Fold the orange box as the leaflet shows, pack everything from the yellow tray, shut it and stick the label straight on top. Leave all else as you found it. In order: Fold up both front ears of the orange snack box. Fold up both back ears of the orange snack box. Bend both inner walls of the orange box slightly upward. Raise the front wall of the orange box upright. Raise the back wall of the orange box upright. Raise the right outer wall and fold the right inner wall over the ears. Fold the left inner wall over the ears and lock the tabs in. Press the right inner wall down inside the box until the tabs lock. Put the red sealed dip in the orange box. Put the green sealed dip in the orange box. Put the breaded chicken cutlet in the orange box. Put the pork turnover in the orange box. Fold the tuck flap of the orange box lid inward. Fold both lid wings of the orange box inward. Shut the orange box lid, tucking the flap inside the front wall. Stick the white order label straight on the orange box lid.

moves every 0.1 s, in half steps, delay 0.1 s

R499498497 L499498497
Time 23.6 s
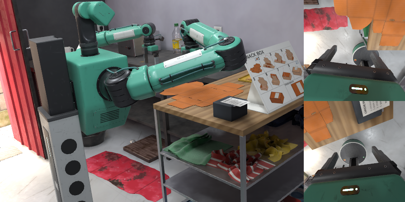C518 R538604639499600499550500413110e562562551 L489613743500600501550501414110e400571765

R499496497 L499496497
R498490499e501492503 L499488497e504490501
R498480499e501482503 L498478499e503480499
R498470496e502472501 L498468499e503470499
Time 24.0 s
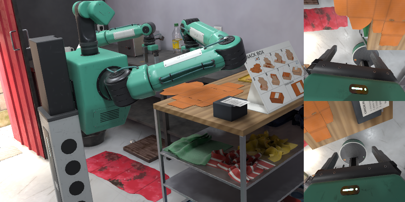C518 R539602640499600499550500413110e562562551 L489611743500600501550501414110e400571765

R498462496e502466501 L498462496e504464501
R499454497e502458501 L498454496e504456501
R499448497e501454503 L499448497e506454499
R499442497e499452502 L499442497e506452499
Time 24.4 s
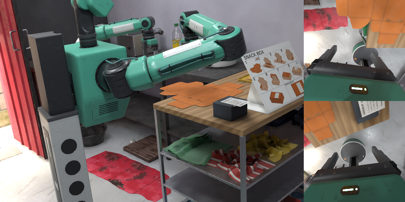C518 R538594639499600499550500413110e562554551 L489602743500600501550501414110e400563765

R498450499e501458503 L499448497e506456499
R498456499e501462503 L498456499e504460501
R499462497e502462501 L498462499e504462501
R499460497e500460500 L499458497e504458501
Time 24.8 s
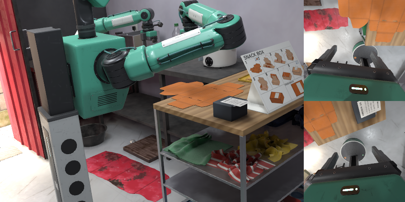C518 R538583640499600499550500413110e562544551 L489592743500600501550501414110e400553765

R498460496e502462501 L499458497e504458501
R498454496e501460503 L498454496e504458501
R499456497e502458501 L498456496e504458501
R499456497e501458503 L499454497e504456501
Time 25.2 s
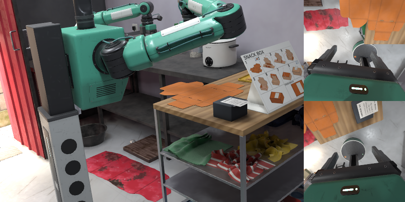C518 R538574639499600499550500413110e562535551 L489583743500600501550501414110e400544765

R499456497e501458503 L499454497e504456501
R499454497e501458503 L499454497e504456501
R499452497e501456503 L499452497e504454501
R497452498e501456503 L498452499e504454501
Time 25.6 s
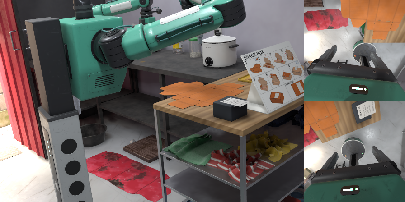C518 R539564639499600499550500413110e562525551 L489573743500600501550501414110e400534765

R497454498e501456503 L498452496e504456501
R499454497e501458503 L498454496e504456501
R499456497e500458500 L499454497e504454501
R499456497e500460500 L499454497e504456501
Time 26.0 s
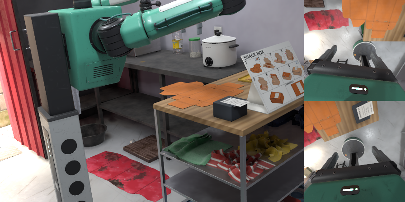C518 R538554640499600499550500413110e562515551 L489563743500600501550501414110e400524765

R498456496e501462503 L499456497e504460501
R498458496e502462501 L498460499e504460501
R499464497e502462501 L498462499e504458501
R499470497e502464501 L498468496e504460501
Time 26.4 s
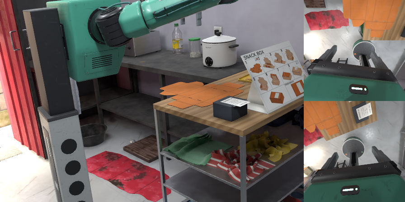C518 R538545639499600499550500413110e562506551 L489554743500600501550501414110e400515765

R498476496e502476501 L498476496e504472501
R497486498e501488503 L499486497e504486501
R498494499
hold
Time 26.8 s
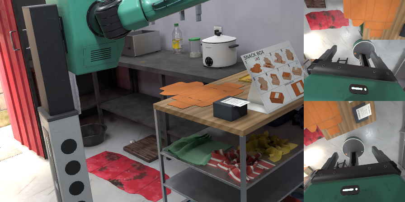C518 R538542639499600499550500413110e562500551 L489550743500600501550501414110e400509765

hold
hold
hold
B505502507
B515507521
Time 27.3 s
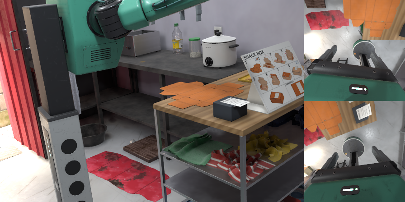C518 R538541640499600499550500413110e562500551 L489550743500600501550501414110e400509765

B526513537
B536518551
B543521560
B547523566
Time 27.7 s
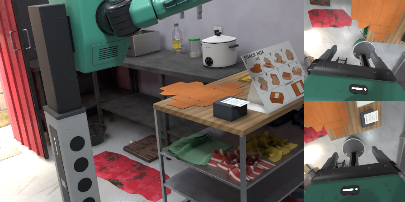C518 R541541660499600500559500419110e573500575 L481550757500600501559501419110e391509771

B547524568
B545524566
B540521559
B533517549
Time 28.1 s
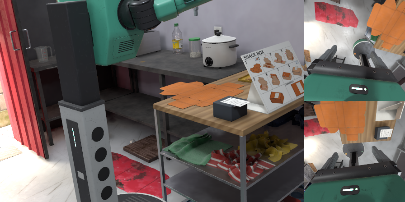C518 R538542704499600499574500432110e587500626 L461551788499600500574501433110e368509782

B524512536
B514506519
hold
hold
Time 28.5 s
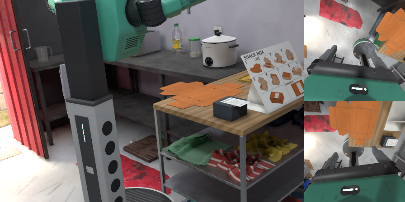C518 R532542728500600498581499441110e590500655 L446551802500600500581500441110e355509785

hold
hold
hold
hold
